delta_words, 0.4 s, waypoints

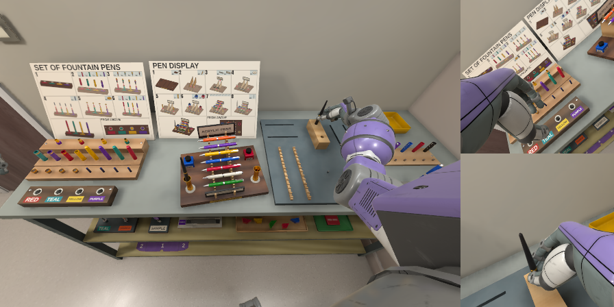R 375 488 609, -54 71 45, 64 0 77, 6, tips 15 36 124, 24 57 126, 7 57 125, -10 41 65. L -501 323 206, 0 100 0, -16 0 -99, 28, tips 15 -25 124, 24 -68 125, 6 -68 125, -10 -40 66. Base. Head -21 50. Camera 590, 0 77 64, 100 0 0

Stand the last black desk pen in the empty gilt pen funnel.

R left 1 up 51 near 1 tipaway 0 close 6t501507498i500496498m500496499r500500496 L right 0t500500500i500500499m500500500r500500500 E500500
